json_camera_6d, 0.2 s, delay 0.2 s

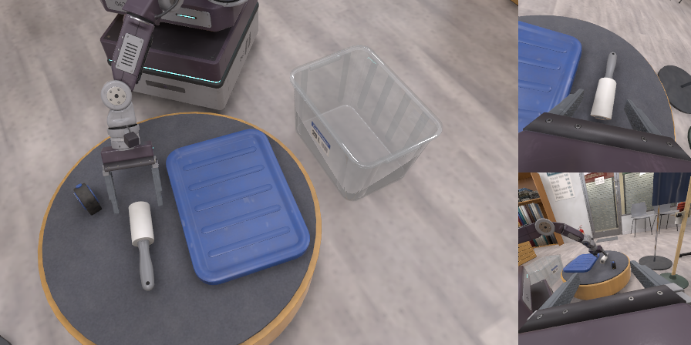R -695 -473 1107, 55 78 -29, -82 45 -35, 110. L -290 75 1016, 10 95 31, -96 17 -21, 90. Camera 1126, -1 -54 -84
{"right": {"position": [-0.695, -0.473, 1.107], "rotation": [0.149, -0.430, -0.890, -0.822, 0.447, -0.354], "gripper": 0.110}, "left": {"position": [-0.290, 0.075, 1.016], "rotation": [0.252, 0.276, -0.927, -0.963, 0.166, -0.213], "gripper": 0.090}}

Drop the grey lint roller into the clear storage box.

{"right": {"position": [-0.695, -0.472, 1.107], "rotation": [0.150, -0.431, -0.890, -0.821, 0.446, -0.355], "gripper": 0.110}, "left": {"position": [-0.288, 0.119, 1.037], "rotation": [0.251, 0.273, -0.929, -0.964, 0.163, -0.213], "gripper": 0.090}}
